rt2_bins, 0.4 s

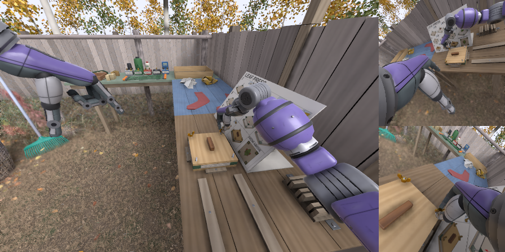R 660 -148 71, 0 0 -100, 93 37 0, 3, tips 15 34 124, 16 58 125, 7 45 62, -10 43 56. L 424 207 270, 0 0 -100, -72 69 0, 72, tips 15 13 123, 15 -106 124, 6 -44 74, -10 -40 66. Base. Head 0 35. Camera 195 0 412, 82 0 -57, 0 -100 0

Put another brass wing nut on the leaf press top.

0 128 128 125 128 128 128 255 128 128 128 128 128 128 128 128 128 128 128 128 128 128 128 128 128 128 63 128 128 128 128 128 128 128 128 128 128 128 128 128 128 128 128 128
